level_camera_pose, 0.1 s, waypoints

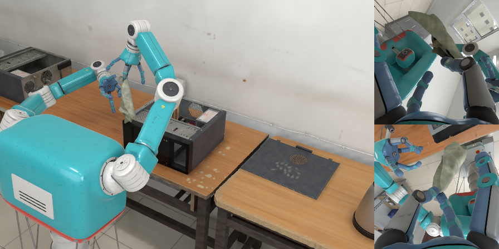R -225 719 1555, -29 94 15, -19 10 -98, 0, tips 0 -4 124, 75 0 122, 0 8 125, -75 0 122. L -288 861 1642, 46 18 -87, 88 1 47, 22, tips 0 18 123, 96 0 108, 0 -18 123, -96 0 108. Camera 1137, 2 52 85, 100 -3 0
R444680639471594515481510402000t500500500i500500500m500500500r500500500 L428715660546518413588501547022t500500500i500500500m500500500r500500500

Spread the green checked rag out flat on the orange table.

R444680639472595516481511402000t500511494i501500500m500483490 L428715660547518413588500548022t500501500i501500499r499500499
